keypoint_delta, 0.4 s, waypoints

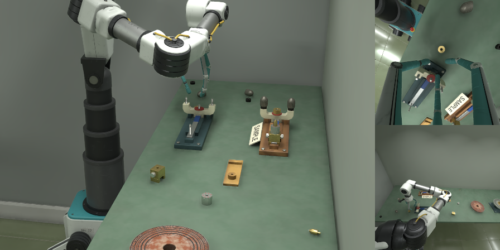R 34 703 1920, 0 100 0, 99 0 -12, 49, tips 0 -30 200, 26 15 199, -27 16 199. Base. Camera 795, 0 40 92, 100 1 0

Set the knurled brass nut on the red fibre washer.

R499526527517500463482500536t500504500i496497500m505497500
